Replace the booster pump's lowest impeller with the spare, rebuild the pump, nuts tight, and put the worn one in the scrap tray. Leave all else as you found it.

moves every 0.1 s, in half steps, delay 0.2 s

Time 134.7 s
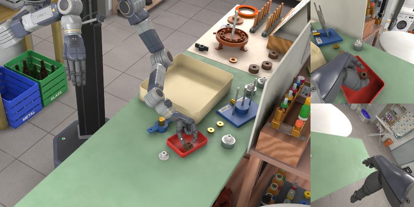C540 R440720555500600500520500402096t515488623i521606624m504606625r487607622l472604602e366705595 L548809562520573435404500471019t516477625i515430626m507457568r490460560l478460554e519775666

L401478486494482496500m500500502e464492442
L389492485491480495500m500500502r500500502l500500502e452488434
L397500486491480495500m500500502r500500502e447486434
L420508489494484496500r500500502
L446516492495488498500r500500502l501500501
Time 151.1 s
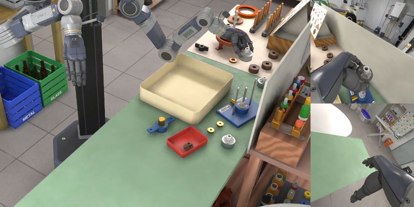C540 R440720555500600500520500402096t515488623i521606624m504606625r487607622l472604602e366705595 L608745636542564436417500445034t514486624i515420625m507455562r490457556l478458551e528774685

L510596478500492500500e456526500
L524580467500492500500
L531552462500494500500
L527524463500496500500
L515504480
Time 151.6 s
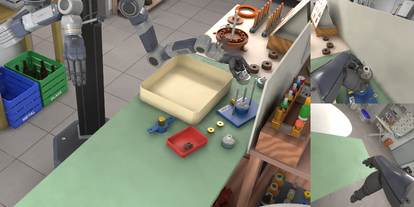C540 R440720555500600500520500402096t515488623i521606624m504606625r487607622l472604602e366705595 L610769629547564440421500438034t514486624i515420625m507455562r490457556l478458551e514782684

L503496497
hold
hold
hold
hold
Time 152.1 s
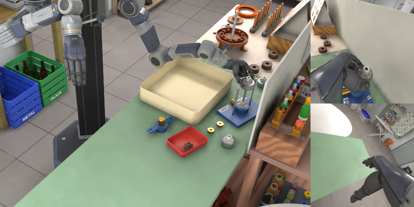C540 R440720555500600500520500402096t515488623i521606624m504606625r487607622l472604602e366705595 L614773624548564441422500437034t514486624i515420625m507455562r490457556l478458551e517781681

L499500503
L499506503
L497524503
L496538502
L496534502
L496524502
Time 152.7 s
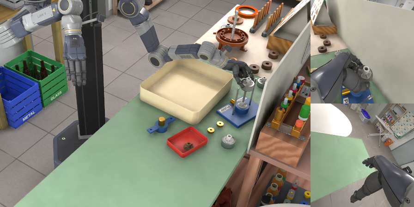C540 R440720555500600500520500402096t515488623i521606624m504606625r487607622l472604602e366705595 L615774624548564440422500437034t514486624i515420625m507455562r490457556l478458551e515781682

L497526503
L499530503
L496542502
L496556502e485508509
L498556501e486506509
